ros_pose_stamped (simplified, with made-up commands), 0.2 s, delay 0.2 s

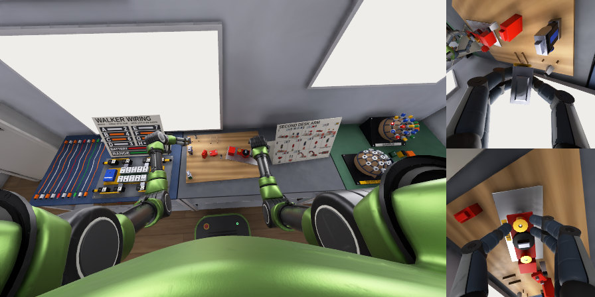R 551 -244 812, -1 0 -100, -93 36 1, 29, tips 0 -24 145, 12 23 146, -12 23 147. L 633 192 878, 25 -73 -63, 51 66 -56, 13, tips 0 15 145, 12 -15 146, -12 -15 146. Base. Camera 100 -5 1703, 49 -4 -87, -8 -100 0
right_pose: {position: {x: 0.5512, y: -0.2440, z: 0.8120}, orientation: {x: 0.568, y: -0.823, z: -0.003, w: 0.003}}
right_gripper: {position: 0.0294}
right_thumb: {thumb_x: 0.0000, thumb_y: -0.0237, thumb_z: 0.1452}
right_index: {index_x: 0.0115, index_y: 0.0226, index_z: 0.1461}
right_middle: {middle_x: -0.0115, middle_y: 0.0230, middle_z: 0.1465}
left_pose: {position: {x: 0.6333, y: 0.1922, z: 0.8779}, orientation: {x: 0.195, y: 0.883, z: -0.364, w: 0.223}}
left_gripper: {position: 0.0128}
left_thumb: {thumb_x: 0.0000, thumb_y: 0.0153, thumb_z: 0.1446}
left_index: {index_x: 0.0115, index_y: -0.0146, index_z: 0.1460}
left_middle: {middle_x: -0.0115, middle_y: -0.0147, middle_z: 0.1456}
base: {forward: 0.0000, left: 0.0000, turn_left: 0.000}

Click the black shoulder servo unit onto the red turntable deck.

right_pose: {position: {x: 0.5524, y: -0.2442, z: 0.8106}, orientation: {x: 0.619, y: -0.786, z: 0.000, w: -0.002}}
right_gripper: {position: 0.0296}
right_thumb: {thumb_x: 0.0000, thumb_y: -0.0240, thumb_z: 0.1452}
right_index: {index_x: 0.0115, index_y: 0.0222, index_z: 0.1461}
right_middle: {middle_x: -0.0115, middle_y: 0.0223, middle_z: 0.1468}
left_pose: {position: {x: 0.6335, y: 0.1923, z: 0.8779}, orientation: {x: 0.195, y: 0.883, z: -0.364, w: 0.223}}
left_gripper: {position: 0.0005}
left_thumb: {thumb_x: 0.0000, thumb_y: -0.0143, thumb_z: 0.1280}
left_index: {index_x: 0.0115, index_y: 0.0124, index_z: 0.1320}
left_middle: {middle_x: -0.0115, middle_y: 0.0112, middle_z: 0.1318}
